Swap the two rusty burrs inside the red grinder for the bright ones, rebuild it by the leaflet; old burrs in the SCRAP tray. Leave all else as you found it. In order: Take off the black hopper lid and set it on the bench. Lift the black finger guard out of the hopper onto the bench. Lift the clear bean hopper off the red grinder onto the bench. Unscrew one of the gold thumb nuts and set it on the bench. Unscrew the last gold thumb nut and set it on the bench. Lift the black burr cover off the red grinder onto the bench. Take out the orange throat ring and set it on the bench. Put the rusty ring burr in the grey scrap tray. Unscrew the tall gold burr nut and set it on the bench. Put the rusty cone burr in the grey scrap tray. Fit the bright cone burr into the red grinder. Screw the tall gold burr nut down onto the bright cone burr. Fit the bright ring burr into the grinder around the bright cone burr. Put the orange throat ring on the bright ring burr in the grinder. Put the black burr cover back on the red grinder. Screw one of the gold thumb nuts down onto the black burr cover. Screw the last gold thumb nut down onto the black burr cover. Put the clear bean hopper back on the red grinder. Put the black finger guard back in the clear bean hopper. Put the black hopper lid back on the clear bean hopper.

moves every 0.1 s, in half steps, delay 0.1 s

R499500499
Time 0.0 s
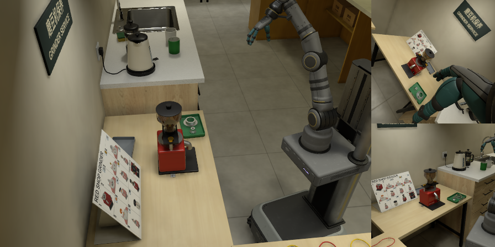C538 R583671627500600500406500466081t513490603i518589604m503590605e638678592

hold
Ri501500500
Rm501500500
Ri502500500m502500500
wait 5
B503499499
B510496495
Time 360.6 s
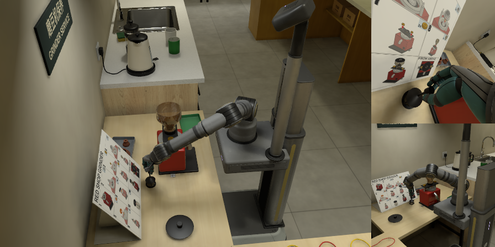C538 R453787532500600500440500580015t513526605i520554606m505554605e539703526

Rt500504500i500494500m500495500
Rt500501500i500499500m500495500
Rt500504499i499498499m500499499
Rt500508498i499496499m500498499
Rt501513496i499494498m500497498
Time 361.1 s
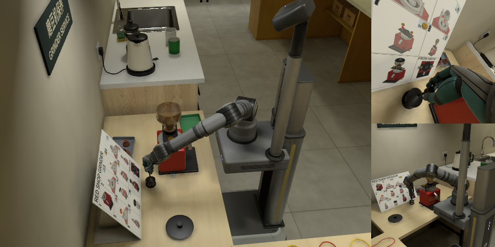C538 R453787532500600500440500580010t513528605i520551606m506551605e539703526

R499496501t501510497i499495499
R499488501i499495498
R499472501
R500452503
R500428503
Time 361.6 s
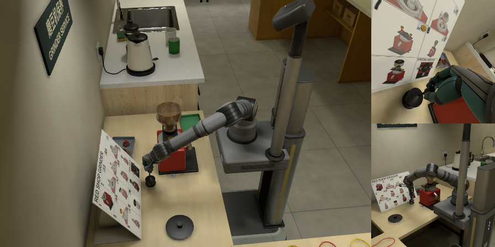C538 R453783532500600500440500580009t512529605i520551605m506551605e540701527

R500402503
R500382500
R499370501
R499366501t502509497m499496498e519452535
R500366503t502510497e514454536
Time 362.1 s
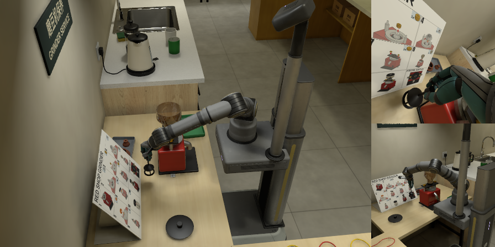C538 R453760532500600499440500580009t513529605i520551605m506551605e544692531

R500366503t502511496i499494498m499495498e511460536
R500368503t502512496e507466531
R500368503e503474530
R500368506i499493498e498478527
R505370512e499478528
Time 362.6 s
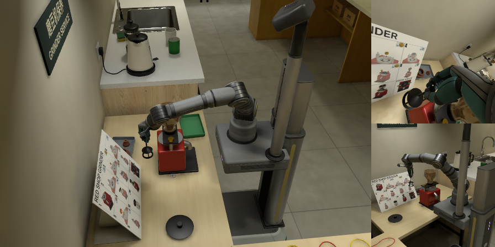C538 R453733532500600500439500580009t513530604i521551605m505551605e546684538

R510372523500498500500e502476531
R521378538e511470539
R531384553e522464545
R539392565500498500500e531458551
R544400577e536456559
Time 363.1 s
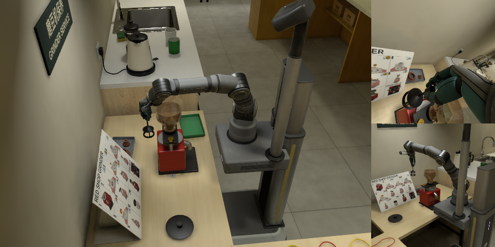C538 R458708539499600499439500579008t513530604i521550606m505551605e548678546

R547406580501498499500
R549408582501498499500
R549408582501496499500
R549408582
R551414584500496500500
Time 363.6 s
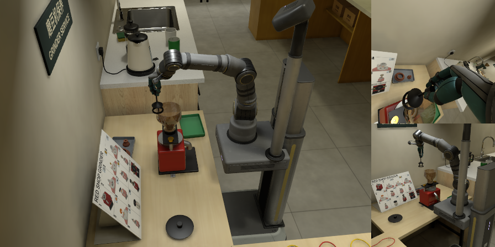C538 R468688556500600500437500577008t513530604i521550606m505551605e556670561

R551430587e503480647
R545472581500498497500e487494676
R530530565e484510671
R520578539500500500500e495518633
R509602516
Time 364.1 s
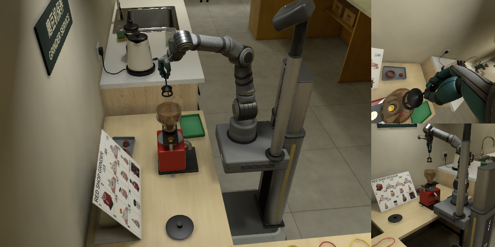C538 R476686570501600500436501577008t513530604i521550606m505551605e555669591

R507602504t501511497
R501588501
R500574500
R500566500
R500562500
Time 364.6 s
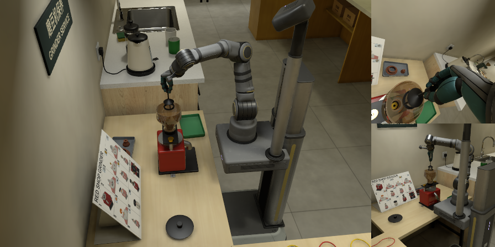C538 R477704570500600500436500577008t513530605i521550606m505551605e556671600

R499562501
R499560501
R499558501
R499548501
hold
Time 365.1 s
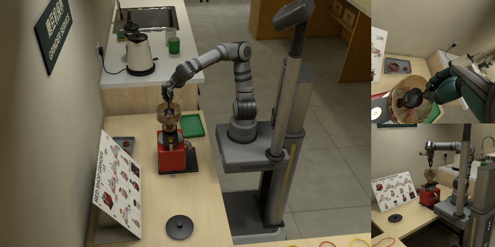C538 R477716571500600500436500577008t513530605i521550606m505551605e557672602

R499512501
hold
hold
hold
R499516499501500501500
R499534496500500503500
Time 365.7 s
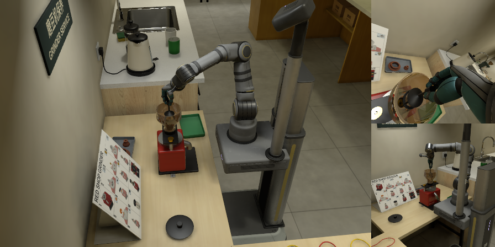C538 R477718571500600500436500577008t513530605i521550606m505551605e557672602

R497550494
R499554496500498503500
R499552499e502496490
R500544500
R499530501
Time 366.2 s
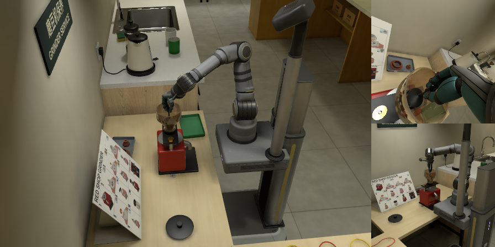C538 R477728570498600500435499576008t513530605i521550606m505551605e557672601

hold
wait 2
Rt500508497i498495498m500496498
R499498501t500503499i499498499m500499499
Rt500499500i500501500m500501500
Ri501501500
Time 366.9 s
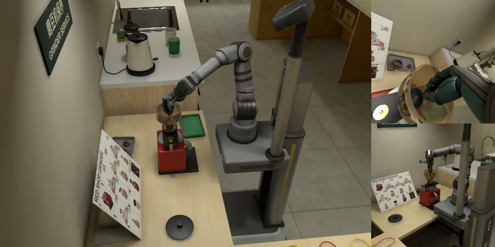C538 R477730570498600500435499576010t512529605i520551605m505551605e557672601

Rt500498500i500502500m500502500
Rt500498500i500502500m500503500
Rt500493500i500506500m500506500
Rt500489500i500510500m500511500
Ri499509500m500508500
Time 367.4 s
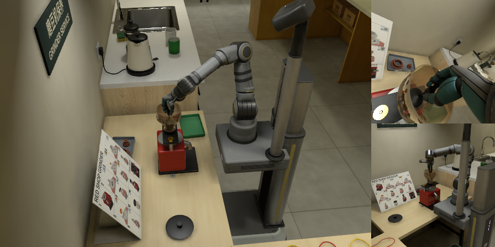C538 R477730570498600500435499576020t512524605i521556606m505556605e557672601

Ri499505500
Rm501501500
hold
R500490500t500497500i500502500m500502500
R500470500m500502500
R499448499
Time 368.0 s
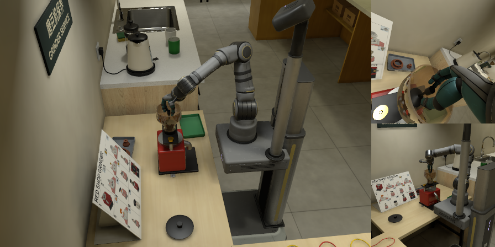C538 R477729570498600500435499576036t512515605i520563606m505564605e557672601

R499428496500498500500
R502418479500482500500
R506414451501458499500
R509440421501432499500
R512486396501410499500
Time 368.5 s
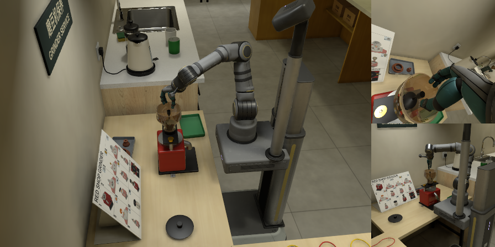C538 R477715565498600500426499567038t512514605i520564606m505565605e556673604

R513536384500400500500
R513568382500400500500
R513586384499404499500
R513594387499410499500
R514598389499416499500
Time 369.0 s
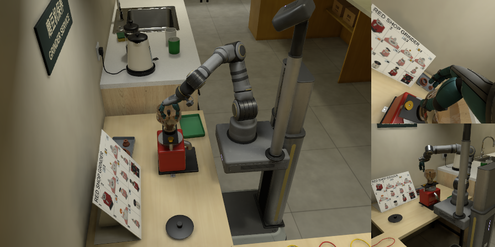C538 R480723542499600500400499506038t512514605i520564606m505565605e549677609

R512598390499424499500
R512598390500430500500
R512598390500436500500
R514598392500442500500
R514596392499448499500
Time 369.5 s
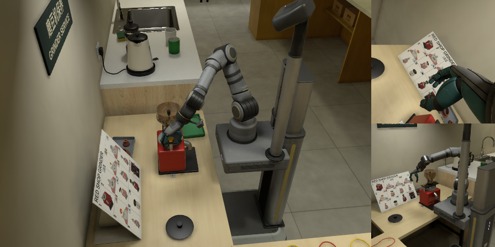C538 R483743519499600501411500455038t512514605i520564606m505565605e537677600

R514596392499456499500
R512596390497462500500e425530414
R512596390497468500500e421542412
R511598391497472500500e420556411
R512600393500476500500e426566408
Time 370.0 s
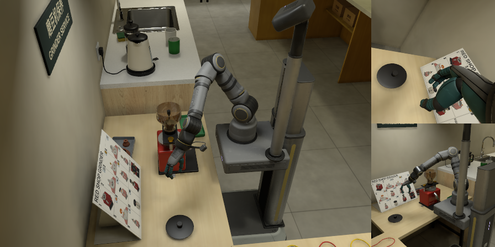C538 R485762496500600500428500431038t512514605i520564606m505565605e522683583

R512602396500478500500e433576407
R512604401500480500500e442580409
R510606411499482501500e454582415
R508598430499484501500
R506582451
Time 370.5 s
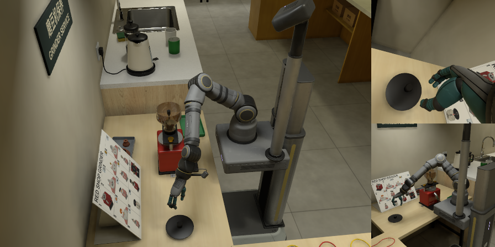C538 R488783476500600500439500420038t512514605i520564606m505565605e510700565

R502558473
hold
hold
R499502501
hold
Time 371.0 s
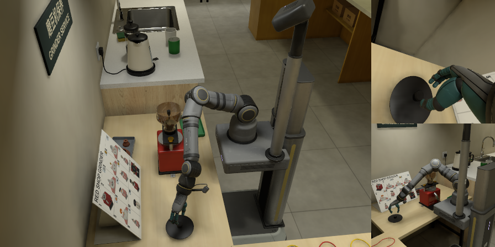C538 R488793470500600500442500419038t512514605i520564606m505565605e508705560

R500500503500498500500
hold
hold
hold
R500522500500502500500t501505500i500496500m500497500
R500544500t501507500i500494500m500495500
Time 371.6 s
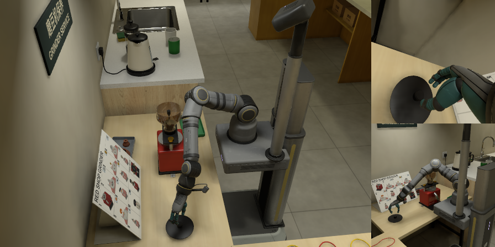C538 R488793471500600500443500418038t512514605i520564606m505565605e508705560

R500562500i500494500
R499560501t500506500i500494500m500495500
R500542503t500505500i500494500m500495500
R500522503t500505500i500494500m500495500
Rt500500499i500499499m500495500
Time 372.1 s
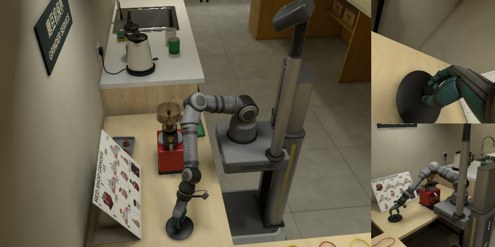C538 R488803470500600500442500419021t513522605i520555606m505557605e506711557

Rt500502499i500498499m500499500
Rt500508498i499496499m500499499
Rt501513497i499494499m500497498
Rt501510498i499495499
hold
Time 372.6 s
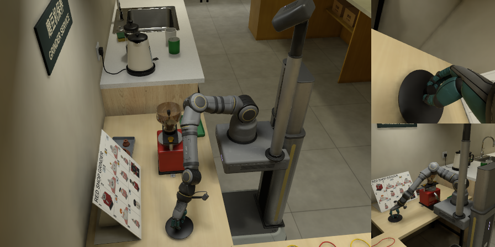C538 R488804470500600500442500419018t513524604i520554605m505556605e506711557

Rt501509498
hold
R500494500i499494499m500496499
R500488500t501510498
R500470500t501510497i499494498
R499450501
R500420503t501511497m500495498e512456522
R500390503
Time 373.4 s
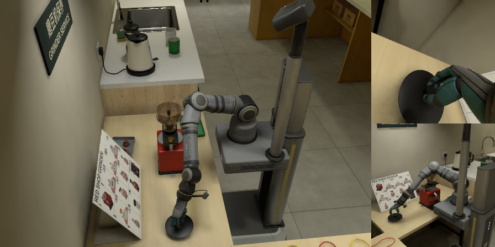C538 R488799470500600500442500419018t513524604i520554605m505556605e508707559

R498366504
R497352506t501512497i499493498
R497346511e527440546
R494346520500502500500e525448553
R489348532500504500500
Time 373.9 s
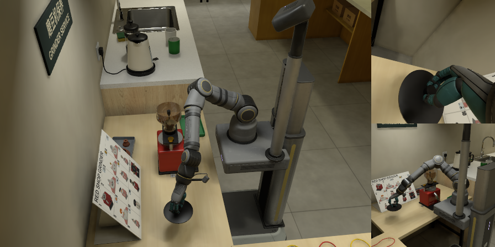C538 R488771471500600500442500419018t513524604i520553605m506556605e513694568

R484354548500506500500
R478362564501506499500
R470374582501508499500e530466579
R462390601501510499500e528476589
R456408617500512500500
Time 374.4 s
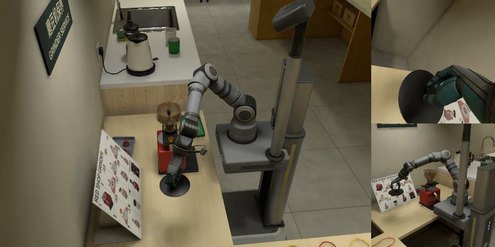C538 R484742482500600500438500421018t513524604i520553605m506556605e519685582

R456422629500512500500
R458432634500514500500
R465436639500514500500e540504599
R471438642500516500500e542512598
R479440645501514499500t502512496
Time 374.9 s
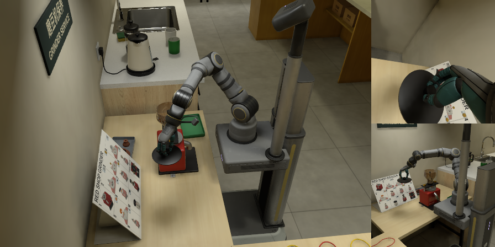C538 R476727508499600500432499427018t512524604i520553605m506556605e528684602

R486442647501514499500
R493442648501514499500
R499444649500516500500
R503448650500516500500
R506452650500516500500e557538573
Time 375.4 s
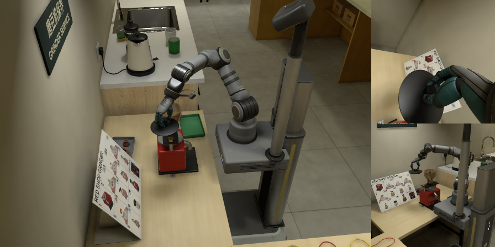C538 R475715538499600500425500434018t513525604i520553605m506556605e540689620

R506466650500514500500
R507486646501514499500
R505514623501512499500
R503536585
R500540547499506499500
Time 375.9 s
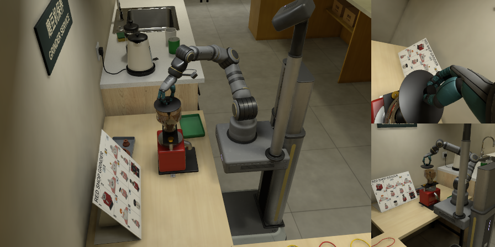C538 R477711566499600500419499441018t513525604i520553605m506556605e551697632

R498528518
R498514507500502500500
R499504501
hold
hold
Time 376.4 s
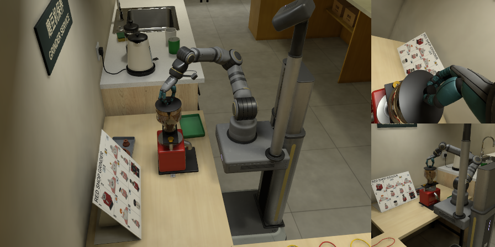C538 R477716570500600500418499443018t513525604i520553605m506556605e553699634

R499512499
R499526499499500501500t503512497m499494498
R499536499
R500536500
R500526500
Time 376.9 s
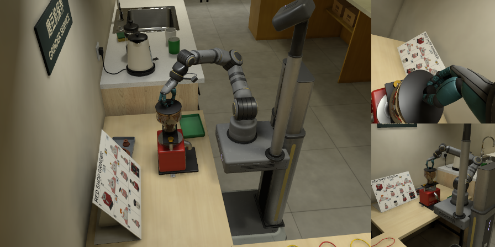C538 R477720570499600499418499443018t514524604i520553605m505555605e554701635

hold
hold
hold
Rt500509498i499495499m500497499
R497498500t500503500i500498500m500499500
Rt500499500i500501500m500501500
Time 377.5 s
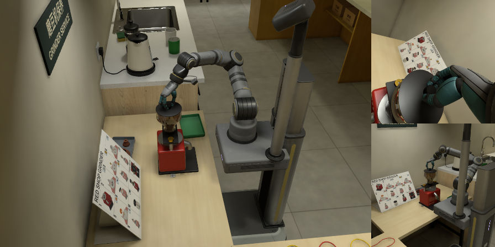C538 R477722570499600499418499443018t514524605i520554606m505555605e554701635

R497496500t500499500i500501500m500501500
Rt500499500i500502500m500502500
R500494500t500498500i500502500m500502500
R500488500t500494500i500507500m500506500
R500482500t500492500i500509500m500507500
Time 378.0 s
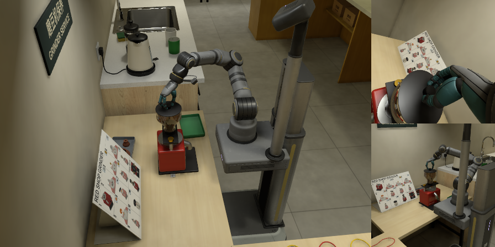C538 R477721570499600499418499443026t514520605i521558606m505559605e554701635

R499472499t499494500
R497468500
R499474501
R500486500
hold
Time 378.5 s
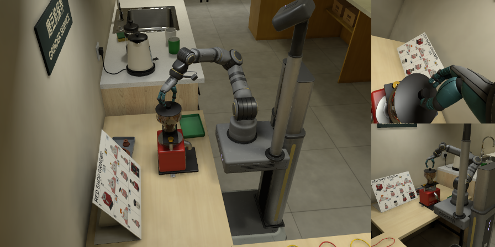C538 R477716570499600499418499443038t513515605i521565606m505564605e553699634

hold
Ri499500500
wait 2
R503480503
R508460509
R530444524e514502503
R554440540
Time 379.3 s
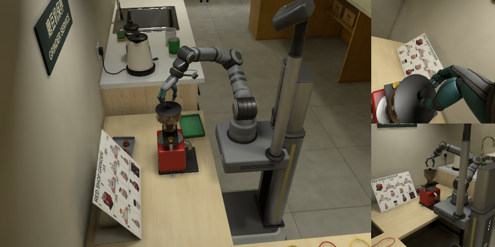C538 R478712571499600499418499443038t513514605i520565606m505564605e554699633

R574448554
R581458558
R573472552
R555480542
R532490525
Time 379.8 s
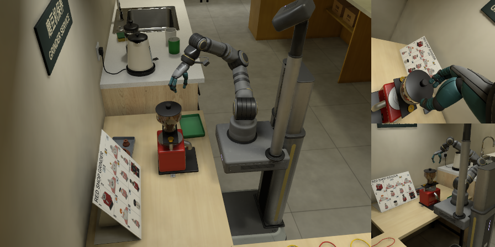C538 R492703581498600499418498443038t513514605i520565606m505564605e564703637

hold
R503500503
R500500500
hold
hold
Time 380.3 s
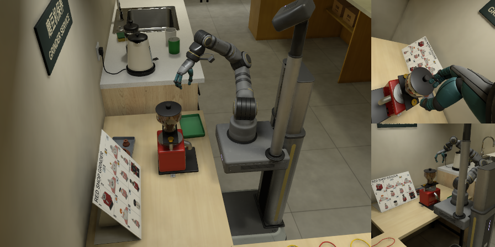C538 R495702583499600499418498443038t513514605i520565606m505564605e565704637

hold
hold
R497500500
hold
hold
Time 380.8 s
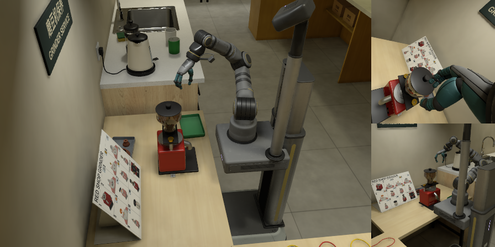C538 R495702583499600499418499443038t513514605i520565606m505564605e565704637

done
